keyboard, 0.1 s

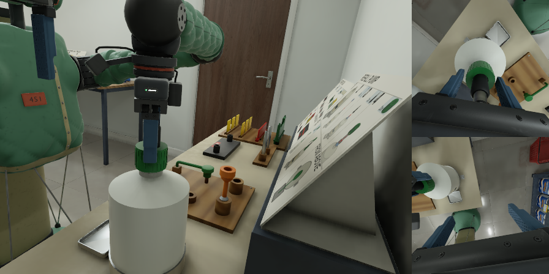R -223 36 270, 0 100 0, -36 0 -93, 110. L -79 159 404, 0 100 0, -13 0 99, 65. Camera 394, 3 31 95, 100 -10 0

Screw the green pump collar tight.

L> q12
